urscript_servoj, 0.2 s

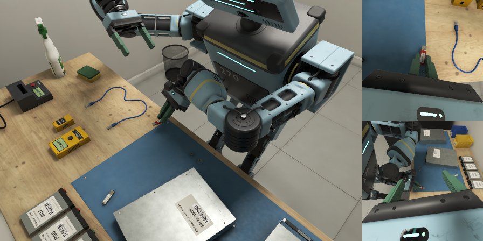R joints 106 54 -38 107 -55 84 -39, 436 -181 325, 4 82 -57, 97 10 22, 97. L joints 113 -2 -93 113 -133 98 101, 421 -109 55, 64 -12 -76, -20 -98 -1, 14. Torso joints 412. Camera 844 447 765, -47 -51 -72, -73 69 0
servoj([1.8494, 0.9446, -0.6625, 1.8716, -0.9554, 1.4657, -0.6806]) # right
rq_move(30) # right
servoj([1.9699, -0.0426, -1.6204, 1.9670, -2.3289, 1.7152, 1.7634]) # left
rq_move(222) # left
set_torso([0.412])

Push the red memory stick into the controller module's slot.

servoj([1.8481, 0.8690, -0.7573, 1.9273, -1.1292, 1.3205, -0.5175]) # right
rq_move(52) # right
servoj([2.0288, 0.0685, -1.5471, 2.0443, -2.2292, 1.7280, 1.7290]) # left
rq_move(254) # left
